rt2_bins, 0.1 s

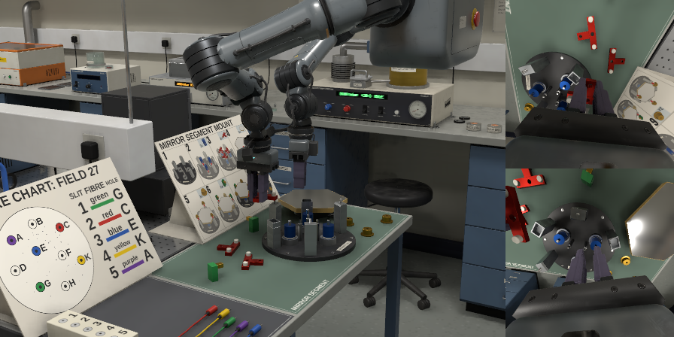R 332 -19 153, 0 4 -100, 33 -94 -4, 18. L 374 129 151, 0 0 -100, 100 8 0, 17. Base. Camera -481 1535 695, 51 -82 -27, -85 -52 -2

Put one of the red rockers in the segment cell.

0 131 109 128 130 130 100 206 119 111 128 128 128 142 255 128 128 128
